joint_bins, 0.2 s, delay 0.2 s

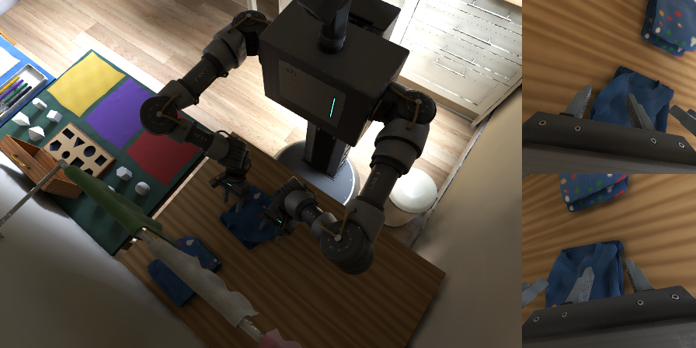R joints 92 9 -125 122 -62 -49 23, 475 -85 848, 53 15 -83, -1 -98 -18, 56. L joints 91 12 -122 123 -62 -50 19, 478 91 849, 53 -15 -83, -1 -98 17, 60. Torso joints 738. Base. Camera 618 267 1949, -25 -28 -93, -60 79 -8

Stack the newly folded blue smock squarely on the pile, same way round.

122 128 126 124 133 123 122 130 122 127 125 123 135 123 121 140 128 128 128 128
